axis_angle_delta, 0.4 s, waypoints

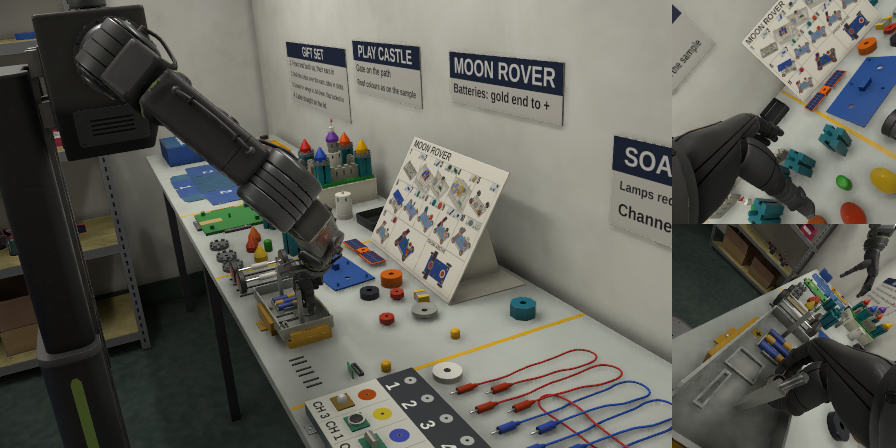R 351 -83 839, 0 0 -100, 0 100 0, 22, tips 12 22 105, 20 56 105, 6 57 105, -8 36 47, -18 35 43. L 410 357 962, 0 0 -100, -98 18 0, 81, tips 13 10 103, 18 -89 104, 3 -90 105, -11 -90 102, -24 -88 86. Base. Camera 10 -1221 1451, 33 88 -35, 92 -38 -9

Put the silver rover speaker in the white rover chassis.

right position: 0.0 0.0 -0.5; rotation: -0.12 -0.90 -0.41 0.1; gripper: 0.7; thumb: 0.1 0.9 -0.2; index: 0.0 -0.3 -0.1; middle: 0.0 -0.4 -0.1; ring: 0.0 0.0 0.0; little: 0.1 -0.1 0.1
base: 0.0 0.0 0.0
